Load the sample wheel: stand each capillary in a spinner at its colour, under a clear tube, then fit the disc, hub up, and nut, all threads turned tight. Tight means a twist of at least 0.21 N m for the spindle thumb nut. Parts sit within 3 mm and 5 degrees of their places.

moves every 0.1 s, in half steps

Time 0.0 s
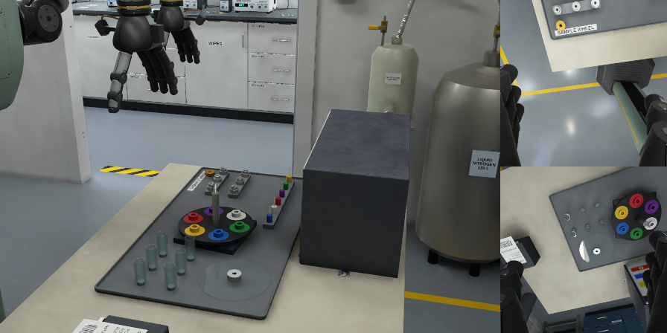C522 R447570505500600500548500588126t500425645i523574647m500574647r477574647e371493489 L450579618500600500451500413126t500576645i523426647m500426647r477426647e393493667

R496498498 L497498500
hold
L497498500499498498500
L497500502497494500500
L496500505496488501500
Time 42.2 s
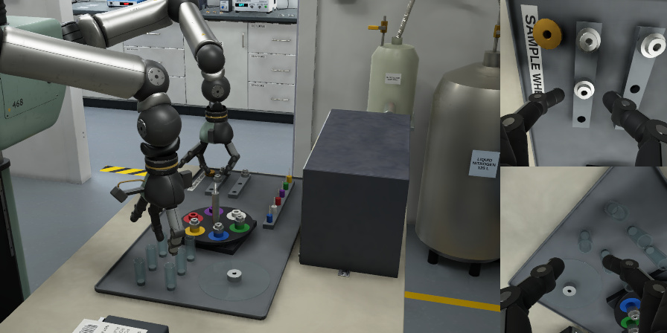C522 R458636485500600500446500584040t500470645i523601631m500528647r477601631e390539466 L478653612500600499596500472040t500530645i523399631m500472647r477398629e450549674

hold
hold
hold
L498498497
hold
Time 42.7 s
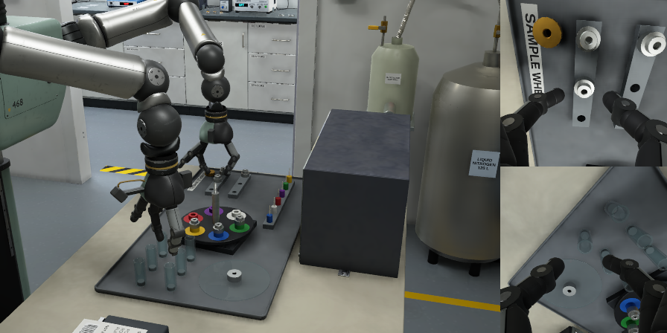C522 R458636485500600500446500584040t500470645i523601631m500528647r477601631e390539466 L478653612500600499596500472040t500530645i523399631m500472647r477398629e450549673

hold
hold
L497510500t500496500i500498498m500504500
L497520500500502500500t500492500m500508500
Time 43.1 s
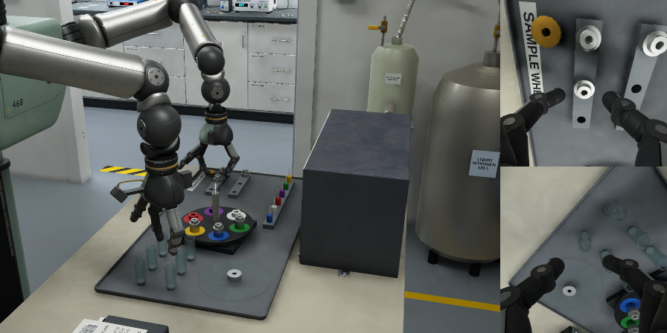C522 R458636485500600500446500584040t500470645i523601631m500528647r477601631e390539466 L477655612500600499596500472037t500528645i523400631m500474647r477398629e450550673

L500524500t500489500m500511500e509526495
L500522500t500497499m500503499
L498516501t500493498i500499499m500510497r500503502
L497506500t500497500i500497497m500503500r500499500
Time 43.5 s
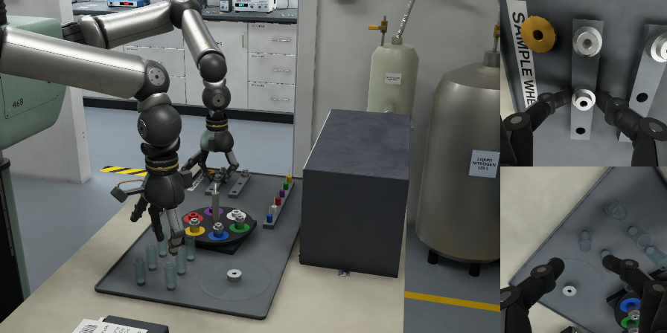C522 R458636485500600500446500584040t500470645i523601631m500528647r477601631e390538466 L478659612500600500596500471021t500521644i523401632m500482646r477399630e452554673

L497502500t500499500i500497497m500502500
Lt500495498i500499499m500509497r500502502
Lt500490496i500502502m500516494r500506505
L498498501t500488496i500505504m500518493r500506505
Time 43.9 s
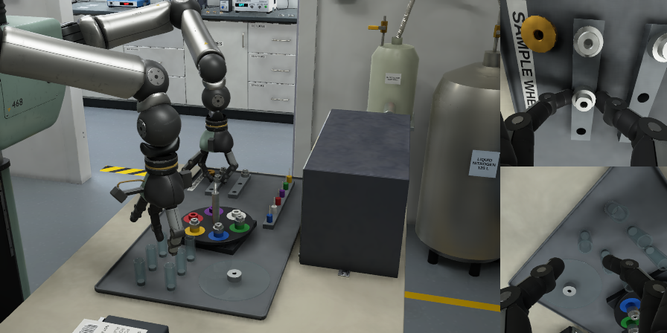C522 R458636485500600500446500584040t500470645i523601631m500528647r477601631e390538466 L478659612500600500596500471019t500519644i523403634m500483646r477401632e452554673

L497490500i500506505m500518493r500506505
L499482498i500506504r500506505
L499472498t500489496i500505503r500507505
L498468497i500503502r500507504
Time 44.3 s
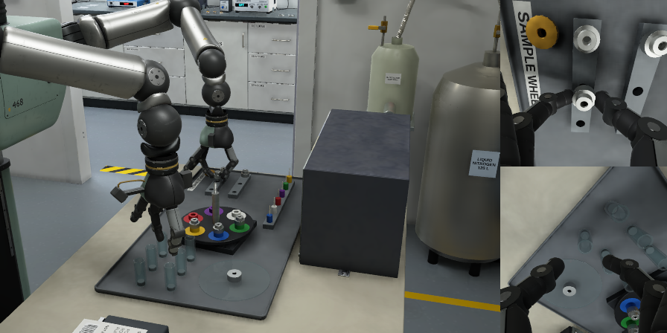C522 R458637485500600500446500584040t500470645i523601631m500528647r477601631e390538466 L478655611500600499596500471018t500519644i523413641m500483646r477409638e451553673

L501474479r500507504
L507484457500502500500r500507504
L515488428500504500500r500507504
L519486410500504500500r500507504
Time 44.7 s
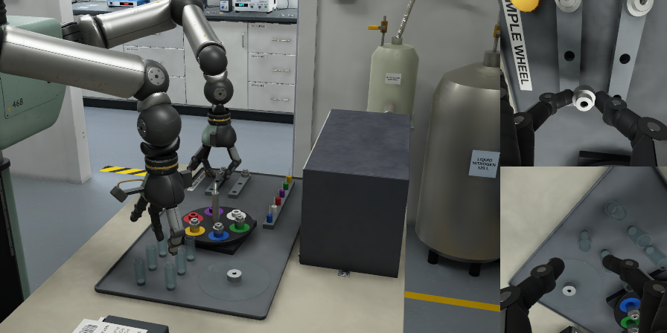C522 R458636485500600500446500584040t500470645i523601631m500528647r477601631e390538466 L480652599500600499595500470018t500519644i523414642m500483646r477417643e454551665

L520484401500504500500
L520486401500504500500
L521486400499504498500e513494396
L520486401499504498500
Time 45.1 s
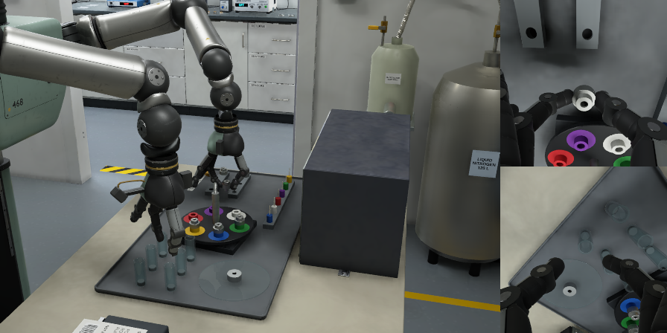C522 R458636485500600500446500584040t500470645i523601631m500528647r477601631e390538466 L485649577499600499594500467018t500519644i523413642m500483646r477421645e458549644

L520486401499504498500e500496392
L518488403499504498500e492498392
L518488413499504498500
L515490428499504498500
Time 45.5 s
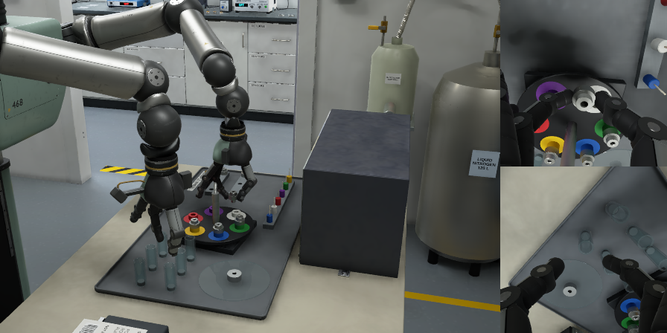C522 R458637485500600500446500584040t500470645i523601631m500528647r477601631e390538466 L490647556499600499593500464018t500519644i523413642m500483646r477421645e457549622

L511494449499504498500
L505498471
L503500490
hold
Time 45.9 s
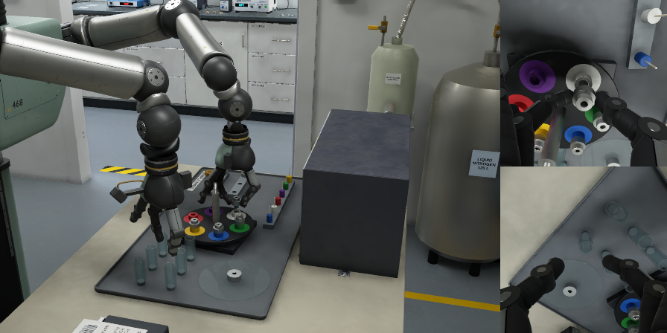C522 R458637485500600500446500584040t500470645i523601631m500528647r477601631e390538466 L491647550500600499593500462018t500519644i523413641m500483646r477421645e455550613

L498498504
hold
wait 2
L498498504
hold
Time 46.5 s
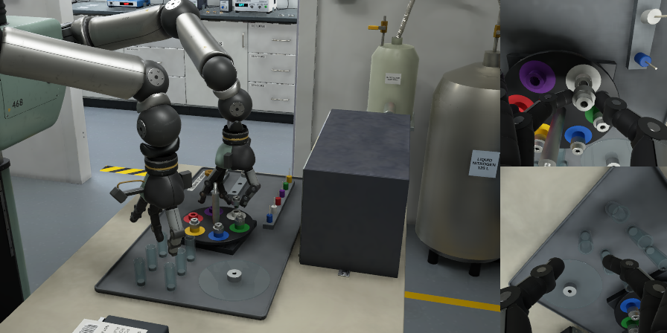C522 R458637485500600500446500584040t500470645i523601631m500528647r477601631e390538466 L491647550500600499593500463018t500519644i523413641m500483646r477421645e455550613

L498500504
hold
L498498504
hold
L497502502
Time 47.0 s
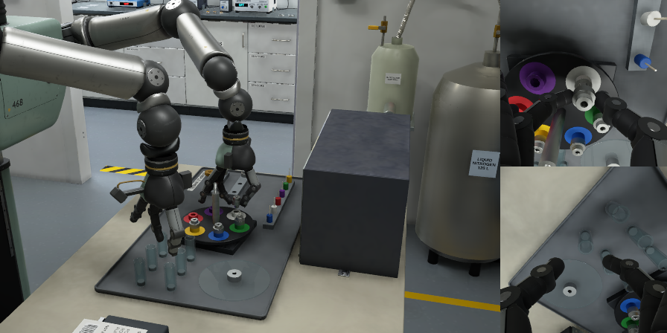C522 R458637485500600500446500584040t500470645i523601631m500528647r477601631e390538466 L491647551500600499593499463018t500519644i523413641m500483646r477421645e455550613

L496512501503502500500
L497518502
L498516501
L498514501
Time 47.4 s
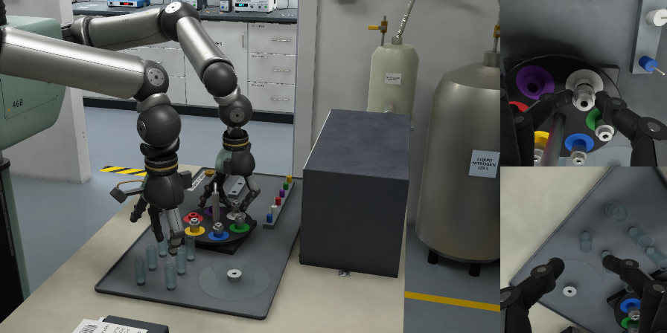C522 R458637485500600500446500584040t500470645i523601631m500528647r477601631e390538466 L491650551500600500592500462018t500519644i523413641m500483646r477421645e455552612

L498512504
L498508504
hold
hold
